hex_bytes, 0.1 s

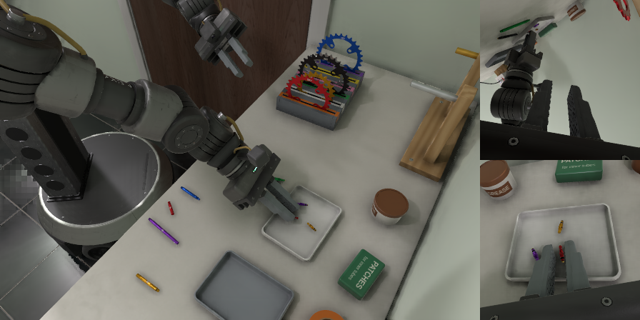R 74 571 342, 70 60 -37, -47 0 -88, 13. L -10 453 618, 48 17 -86, 67 -70 24, 20. Camera 594, -2 78 63, 100 3 0

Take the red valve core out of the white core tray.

7F87FD809800800800E17800800800800800800D14
